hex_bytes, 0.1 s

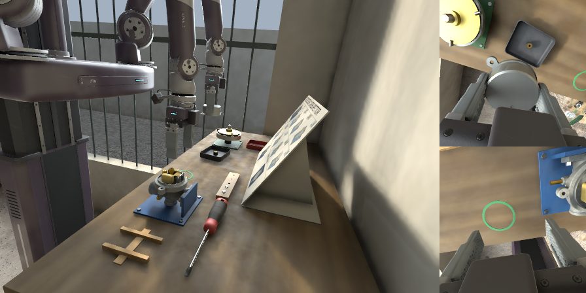R -94 222 614, -1 100 -1, -28 -1 -96, 94. L -19 143 884, 0 100 0, -13 0 -99, 70. Base. Camera 325, 3 32 95, 100 -9 0

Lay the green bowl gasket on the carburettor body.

7E379F8A48008008000008008008008008008005C4800800800
